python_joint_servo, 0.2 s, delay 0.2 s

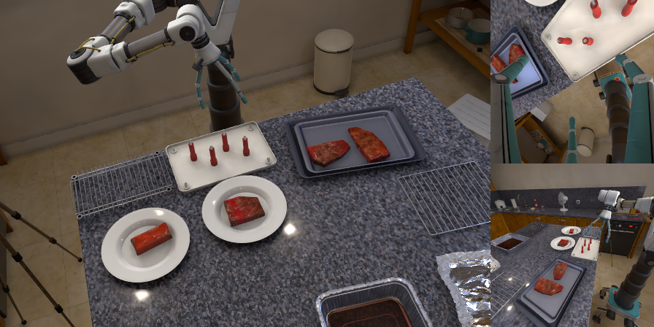R joints 79 40 -67 127 -96 89 53, 376 -2 192, 17 30 -94, -83 -47 -30, 175, tips 0 -96 200, 83 48 200, -83 48 200. Torso joints 441. Base. Camera 1707 -80 1258, -68 6 -73, 16 98 -7
arm.servo_j([1.386, 0.704, -1.176, 2.221, -1.673, 1.554, 0.926])
arm.gripper.move(0.175)
arm.move_thumb(0.000, -0.096, 0.200)
arm.move_index(0.083, 0.048, 0.200)
arm.move_middle(-0.083, 0.048, 0.200)
torso.move(0.441)
base.move(0.000, 0.000, 0.000)

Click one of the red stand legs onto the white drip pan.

arm.servo_j([1.514, 0.710, -1.345, 2.231, -1.735, 1.581, 1.154])
torso.move(0.445)
